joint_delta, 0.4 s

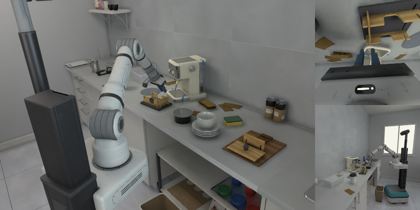R joints -22 53 72 -33 32 61, 794 225 130, 52 -11 -85, 23 97 2, 20. Torso joints 520. Base. Camera -544 -682 758, 74 53 -41, 56 -83 -6

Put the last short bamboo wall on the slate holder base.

R573403645482424595510 B500500500
